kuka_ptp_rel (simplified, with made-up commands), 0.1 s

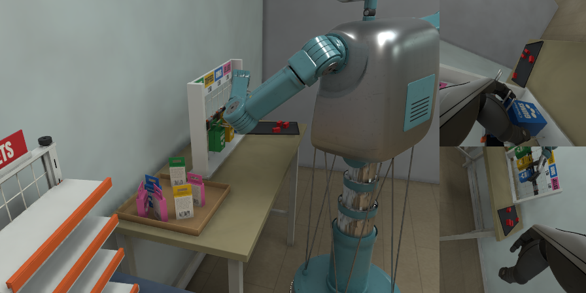R joints 39 101 -81 120 -38 -6 71, 358 -438 152, 44 -28 -85, 59 80 4, 24, tips 15 20 124, 15 74 126, 6 43 74. L joints 43 34 -45 103 43 -65 -19, 527 145 175, 29 17 -94, -51 86 -1, 69, tips 15 -5 124, 24 -89 126, 6 -89 125. Torso joints 376. Base. Camera -626 1159 703, 72 -57 -40, -63 -78 -4

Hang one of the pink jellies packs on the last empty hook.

L: PTP_REL {A1 -0.39, A2 0.14, A3 -0.05, A4 1.26, A5 -0.56, A6 -0.51, A7 0.88}
L: GRIP(70.0)
